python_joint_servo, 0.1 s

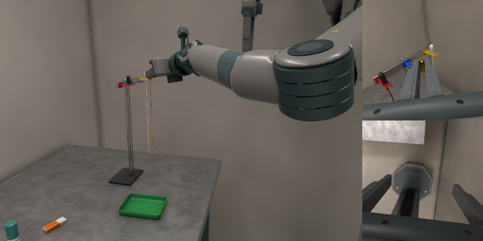R joints 154 9 -142 125 -33 44 -122, 435 -78 480, 0 0 -100, 0 -100 0, 128. L joints 49 59 -58 115 -145 22 -144, 715 206 399, 78 -58 -23, -60 -80 1, 11. Torso joints 924. Camera 324 1029 491, 32 -91 -27, -94 -33 0
right.servo_j([2.690, 0.153, -2.478, 2.173, -0.575, 0.770, -2.132])
right.gripper.move(0.128)
left.servo_j([0.863, 1.024, -1.005, 2.008, -2.526, 0.389, -2.507])
left.gripper.move(0.011)
torso.move(0.924)

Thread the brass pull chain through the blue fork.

left.gripper.move(0.008)
